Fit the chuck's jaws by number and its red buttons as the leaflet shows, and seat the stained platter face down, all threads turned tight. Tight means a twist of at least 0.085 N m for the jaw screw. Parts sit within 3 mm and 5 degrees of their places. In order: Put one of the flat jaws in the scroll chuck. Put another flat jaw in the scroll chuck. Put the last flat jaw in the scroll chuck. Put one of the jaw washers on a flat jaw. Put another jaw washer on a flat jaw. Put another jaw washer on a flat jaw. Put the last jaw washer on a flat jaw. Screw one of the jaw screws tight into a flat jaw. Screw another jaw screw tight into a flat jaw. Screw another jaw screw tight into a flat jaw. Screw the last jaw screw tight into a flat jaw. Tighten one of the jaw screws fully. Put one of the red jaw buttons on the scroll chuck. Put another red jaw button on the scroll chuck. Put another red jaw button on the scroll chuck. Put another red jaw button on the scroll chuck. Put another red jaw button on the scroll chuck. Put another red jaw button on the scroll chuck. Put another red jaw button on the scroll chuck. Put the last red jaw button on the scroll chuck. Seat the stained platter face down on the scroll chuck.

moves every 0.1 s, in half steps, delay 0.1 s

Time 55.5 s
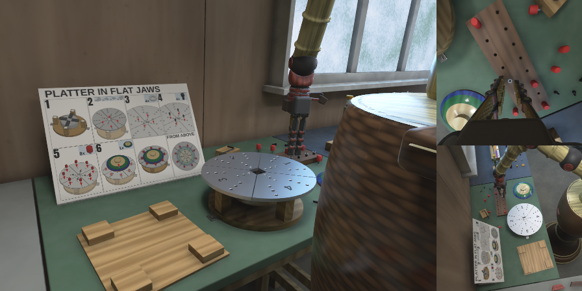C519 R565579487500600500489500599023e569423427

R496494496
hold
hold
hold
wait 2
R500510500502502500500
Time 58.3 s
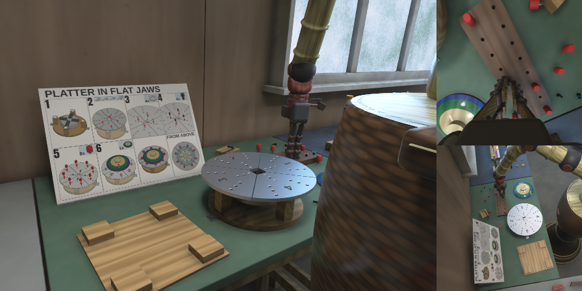C519 R564584488500600500490500599009e569427429

R498470494
R494448488502496500500
R490432478500492500500
R482418466500490500500
R478414454500488500500
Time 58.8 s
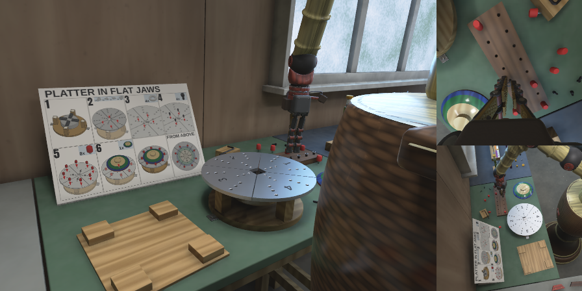C519 R564576486500600501487499599008e569419426

R471430436500488500500
R463456418498488500500
R455480404498486500500
R451492397498486500500
R451496393498488500500
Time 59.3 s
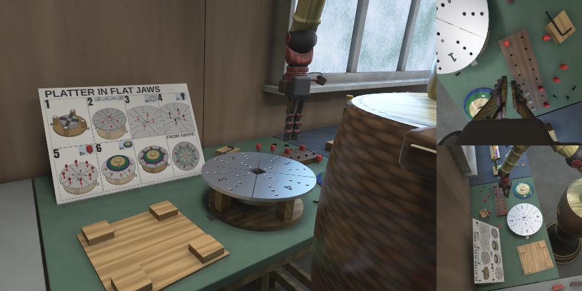C519 R556562469500600501477499597008e564402416

R451496393498488500500
R451496393498486500500
R451498391498486500500
R453498396498488500500
R457496400498488500500
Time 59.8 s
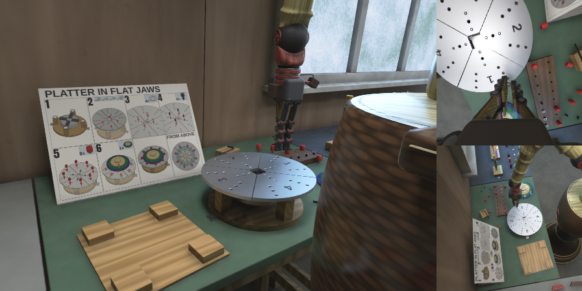C519 R543562443500600501466499594008e553395407

R463496416498490502500
R471500432498492502500
R482508460
R494514482500498500500
R502512496
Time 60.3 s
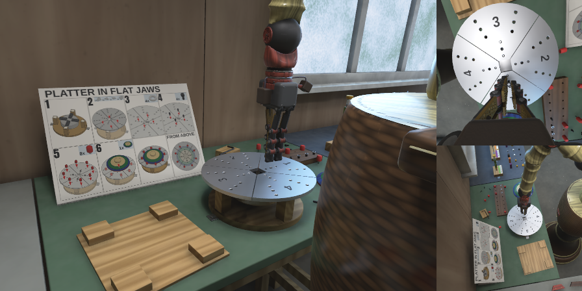C519 R534563424500600500459500591008e544392401

hold
hold
hold
hold
hold
